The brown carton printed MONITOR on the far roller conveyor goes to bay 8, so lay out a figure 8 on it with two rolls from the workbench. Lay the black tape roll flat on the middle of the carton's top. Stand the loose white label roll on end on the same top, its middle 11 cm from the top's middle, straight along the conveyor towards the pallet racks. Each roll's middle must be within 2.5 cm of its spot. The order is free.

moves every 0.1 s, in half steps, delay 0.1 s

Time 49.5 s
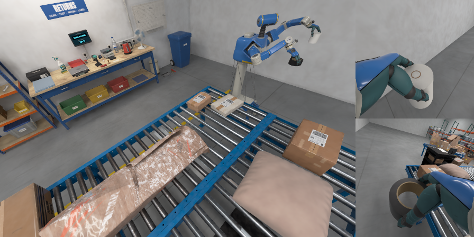C544 R792693625542591500500500400096t515486621i521611620m504607625e696685638 L908674743523585452405508469088t515500625i521392623m504402626e860665836

B551499500
B553498499
B554498499
B557498499
B560499499
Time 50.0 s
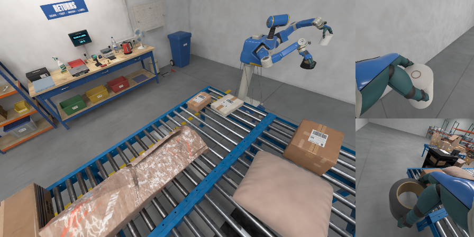C544 R809693605542591500500500400096t515486621i521611620m504607625e711685621 L925674723523585452405508469088t515500625i521392623m504402626e875665819

B562498499
B563498499
Rt498515503i500487504 B566498500
B567498500
B569498499
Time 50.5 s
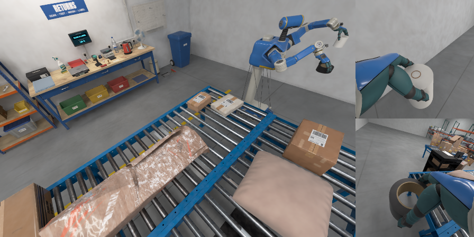C544 R833693575542591500499500400096t515486621i521611620m504607625e738685589 L950674693523585452405508469088t515500625i521392623m504402626e902665787

B571498499
B572498499
B572498499
B574498499
B575498499
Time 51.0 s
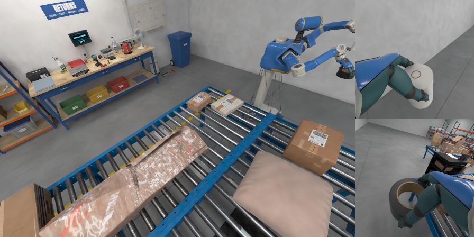C544 R858693545542591500499500400096t514486621i521611620m504607625e763685559 L975674663523585452405508469088t515500625i521392623m504402626e928665756

B575498499
B577498499
B576498499
B576498499
B576497499
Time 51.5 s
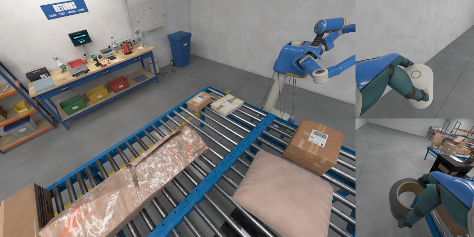C544 R885693513542591500499500400096t514486621i521611620m504607625e789685528 L999674630523585452405508470088t515500625i521392623m504402626e955665724

Rt500515503 B577497499
B576498499
B576498499
B575498499
B574498499
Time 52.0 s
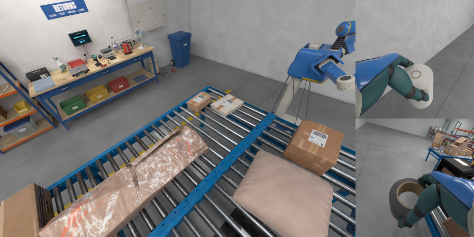C544 R911693481542591499498500400096t515486621i521611620m504607625e815685496 L999674598523585452405508470088t515500625i521392623m504402626e982665692

B572498499
B572498499
B570498499
B568498499
B568498499
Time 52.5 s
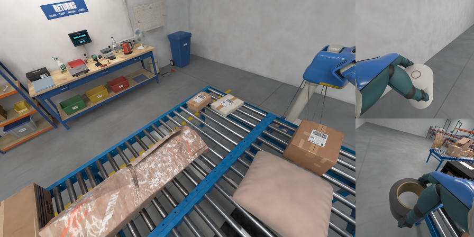C544 R935693451542591499498500400096t515486621i521611620m504607625e839685467 L999674567522585452405508471088t515500625i521392623m504402626e999664662

B566498499
B564498499
Rt501514503 B561498499
B559498499
B557499500
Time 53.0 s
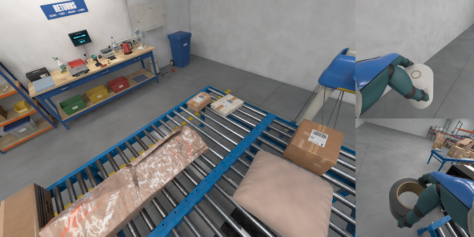C544 R956693424542591499497500400096t516486621i521611620m504607625e860685440 L999674540522585452405508471088t515500625i521392623m504402626e999665634

B554499500
B551499499
B549498499
B547498499
B543499499
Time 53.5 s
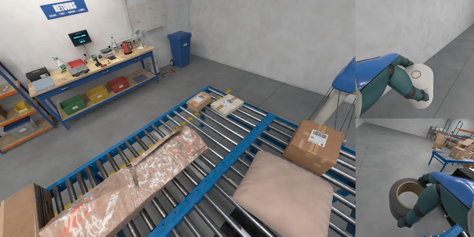C544 R974693402542591499497500400096t516486621i521611620m504607625e878685418 L999674518522585452405508471088t515500625i521392623m504402626e999664612

B540499500
B537499500
B534499500
B531499499
B528499499
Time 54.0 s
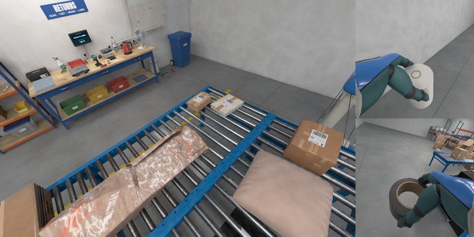C544 R986693387542591499497500400096t516486621i521611620m504607625e890685403 L999674502522585452405508471088t515500625i521392623m504402626e999664597

B524499500
B521500500
B518500500
B514500500
B510499500
